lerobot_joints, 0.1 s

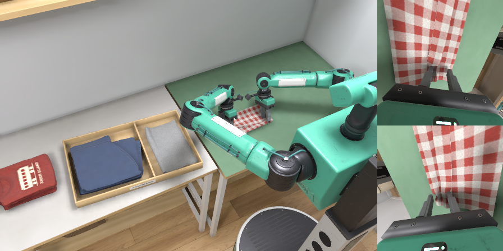R joints 70 26 -86 84 93 -96 -31, 539 -100 806, -42 0 -91, 91 -1 -42, 36. L joints 87 23 -114 82 113 -79 -39, 553 115 807, -42 0 -91, -91 1 42, 36. Torso joints 617. Base. Camera -338 843 2166, 57 -31 -76, -45 -89 3
{"right_j1.pos": 69.5, "right_j2.pos": 25.6, "right_j3.pos": -86.3, "right_j4.pos": 84.1, "right_j5.pos": 93.1, "right_j6.pos": -95.6, "right_j7.pos": -30.7, "right_grip.pos": 33, "left_j1.pos": 87.5, "left_j2.pos": 23.4, "left_j3.pos": -113.7, "left_j4.pos": 81.7, "left_j5.pos": 112.6, "left_j6.pos": -79.4, "left_j7.pos": -38.9, "left_grip.pos": 32, "t1.pos": 617.3, "forward.pos": 0.0, "left.pos": 0.0, "turn_left.pos": 0.0}

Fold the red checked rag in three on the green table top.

{"right_j1.pos": 69.1, "right_j2.pos": 26.3, "right_j3.pos": -86.3, "right_j4.pos": 86.0, "right_j5.pos": 93.0, "right_j6.pos": -95.4, "right_j7.pos": -29.5, "right_grip.pos": 33, "left_j1.pos": 87.5, "left_j2.pos": 24.3, "left_j3.pos": -113.8, "left_j4.pos": 84.4, "left_j5.pos": 112.1, "left_j6.pos": -78.7, "left_j7.pos": -37.2, "left_grip.pos": 32, "t1.pos": 617.2, "forward.pos": 0.0, "left.pos": 0.0, "turn_left.pos": 0.0}
